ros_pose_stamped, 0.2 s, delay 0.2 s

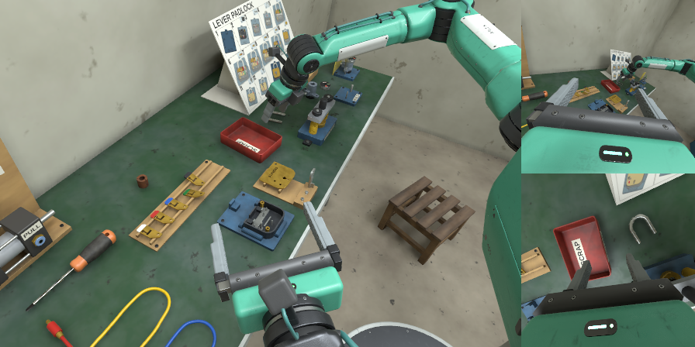R 574 -499 94, 28 -13 -95, -49 -87 -3, 67. L 506 69 316, 42 -90 -7, -89 -43 15, 110. Base. Camera 478 344 675, 10 -71 -70, -98 -21 7
right_pose: {position: {x: 0.5742, y: -0.4986, z: 0.0942}, orientation: {x: 0.954, y: -0.253, z: 0.156, w: 0.026}}
right_gripper: {position: 0.0669}
left_pose: {position: {x: 0.5062, y: 0.0686, z: 0.3156}, orientation: {x: 0.645, y: -0.347, z: 0.545, w: 0.409}}
left_gripper: {position: 0.1100}
base: {forward: 0.0000, left: 0.0000, turn_left: 0.000}

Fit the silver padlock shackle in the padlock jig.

right_pose: {position: {x: 0.5839, y: -0.5893, z: 0.0695}, orientation: {x: 0.977, y: -0.068, z: 0.204, w: 0.008}}
left_pose: {position: {x: 0.5061, y: 0.0684, z: 0.3158}, orientation: {x: 0.644, y: -0.347, z: 0.546, w: 0.409}}
